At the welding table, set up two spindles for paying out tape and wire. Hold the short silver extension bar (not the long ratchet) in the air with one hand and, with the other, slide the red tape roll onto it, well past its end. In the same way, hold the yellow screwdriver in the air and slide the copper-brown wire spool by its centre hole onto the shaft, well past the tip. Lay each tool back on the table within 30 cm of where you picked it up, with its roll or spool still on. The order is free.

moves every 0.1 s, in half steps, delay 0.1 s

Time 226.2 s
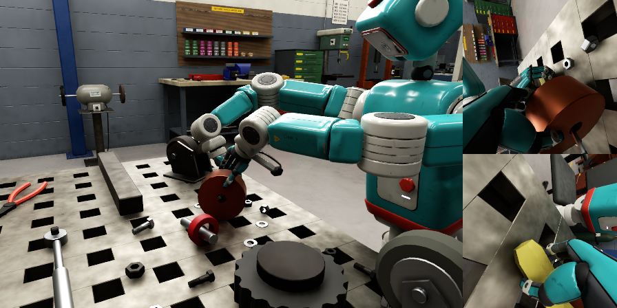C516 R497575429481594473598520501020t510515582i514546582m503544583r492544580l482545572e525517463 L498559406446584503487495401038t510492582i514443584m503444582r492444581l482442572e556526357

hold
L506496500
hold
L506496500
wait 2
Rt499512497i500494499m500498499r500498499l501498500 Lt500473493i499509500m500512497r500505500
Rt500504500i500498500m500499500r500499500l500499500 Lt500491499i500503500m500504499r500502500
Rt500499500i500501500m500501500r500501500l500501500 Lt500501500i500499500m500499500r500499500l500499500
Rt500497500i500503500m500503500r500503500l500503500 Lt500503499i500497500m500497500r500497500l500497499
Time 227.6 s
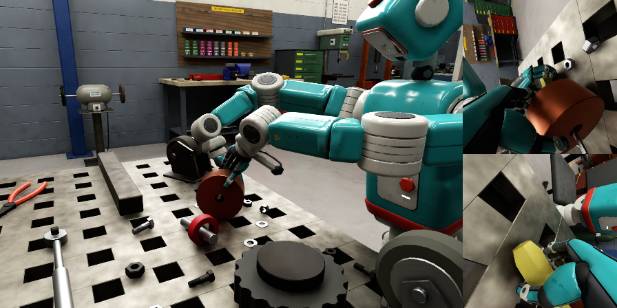C516 R497575429481595473598520501037t510507582i513553583m503554583r492553580l481555573e525517463 L498558406446584503487495401057t510502582i514436583m503435583r492436581l482437571e556525357

Ri501506500 Lt500499500i500498499
Rl500501500 Lt500498500i500503500
Ri501505500 Li500504500
Ri501506500 Lt500499500
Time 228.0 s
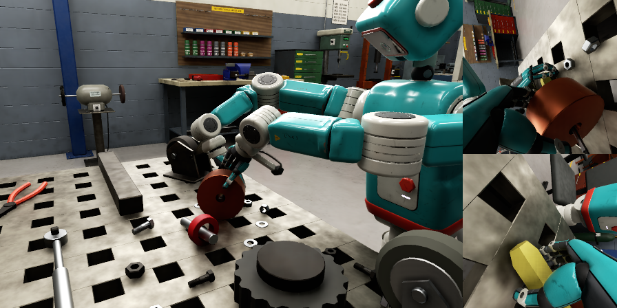C516 R497575429481595473598520501044t510504582i514556583m503558583r492558580l482559572e525517462 L498558406446584503487495401058t510503582i514435583m503435582r492436580l482438571e556525357

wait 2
R506488502 L514486502
R505476504i501505499 L523472506
R507460504i500500499 L534456505e506466483
R508448507500500500500i500497500 L541442505e508454482
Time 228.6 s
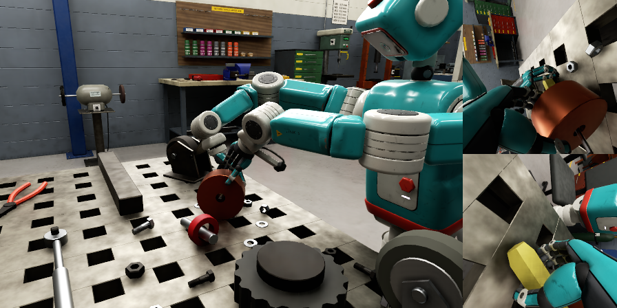C516 R497573430481595474598520501046t510504582i514561583m503558583r492558580l482559572e525517463 L500556406446584503487495401057t510502582i514436583m503435582r492436580l482437571e556524355

R512442514 L542426499
R514438521 L540420492
R518434527 L533432490
R522434530 L522450490
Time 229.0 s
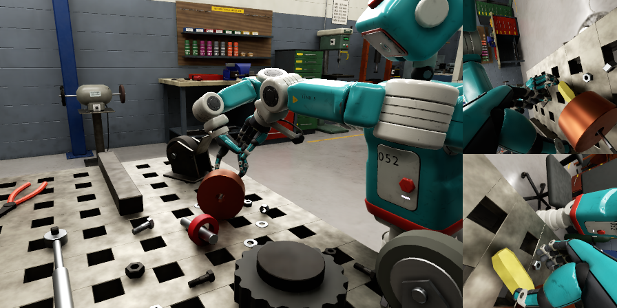C516 R498561432481595473598520501045t510504582i514559583m503558583r492558580l482559572e529514468 L508542406446584503487495401057t510502582i514436583m503435582r492436580l482437571e559513350

R518446527 L512472496
R513462519 L507490498
R508480509
R506492502
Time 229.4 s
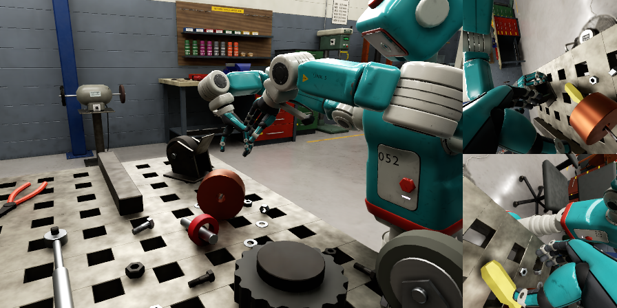C516 R501550438481595473598520501045t510504582i514558583m503558583r492558580l482559572e533512473 L511535405446584503487495401057t510502582i514436583m503435582r492436580l482437571e561510349

hold
hold
hold
hold
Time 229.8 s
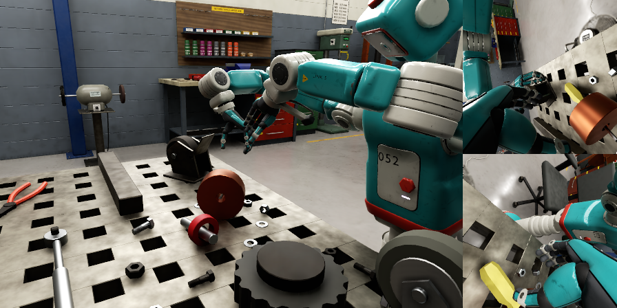C516 R502550438481595473598520501045t510504582i514558583m503558583r492558580l482559572e533512473 L511535405446584503487495401057t510502582i514436583m503435582r492436580l482437571e561510349

L503500499
hold
hold
hold
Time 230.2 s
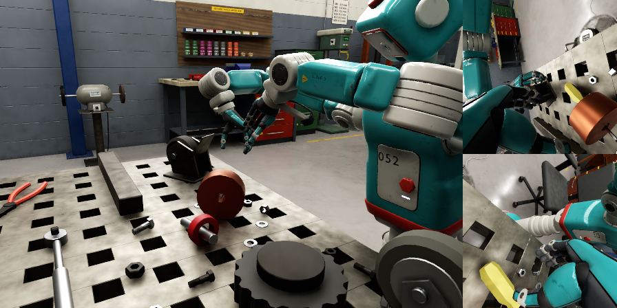C516 R502550438481595473598520501045t510504582i514558583m503558583r492558580l482559572e533512473 L510535405446584503487495401057t510502582i514436583m503435582r492436580l482437571e561510349

done
